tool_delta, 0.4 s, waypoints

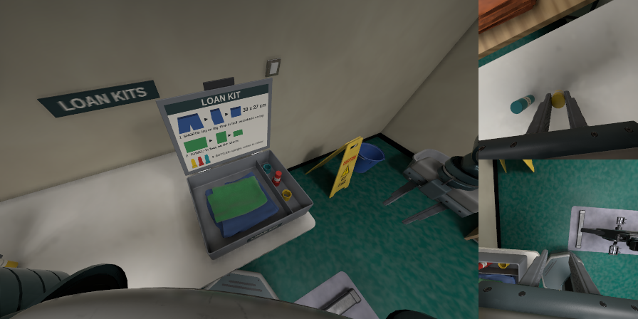R 472 454 197, 0 100 0, 34 0 -94, 50. L -836 632 90, -19 98 -2, -11 0 99, 29. Base. Head 7 49. Camera 722, 0 75 66, 100 0 0

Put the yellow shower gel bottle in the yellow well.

R500500500500500500500 L459552409497500513496 B500500500 E500500
